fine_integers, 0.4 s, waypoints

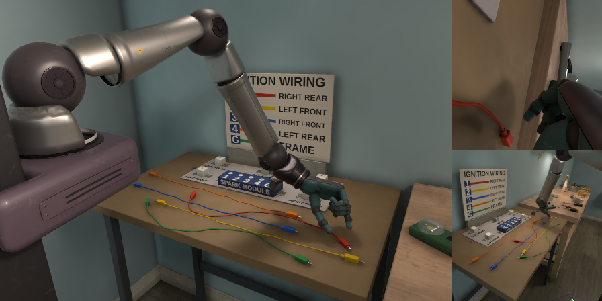R 468 -402 38, -55 -50 -67, 70 -72 -3, 26, tips 15 19 125, 15 75 125, 6 44 74, -10 40 66, -21 39 60. Base. Camera -294 -489 503, 84 43 -33, 44 -90 -5
46828,-40247,3807,24430,10103,-11041,2594,1536,1856,12468,1500,7536,12525,587,4363,7439,-987,4044,6645,-2083,3870,5983,0,0,0

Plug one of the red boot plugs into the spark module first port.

45365,-41825,1589,24626,10526,-11504,2602,1532,1846,12467,1559,7554,12544,579,4371,7377,-993,4051,6659,-2131,3869,5968,-3,-3,0
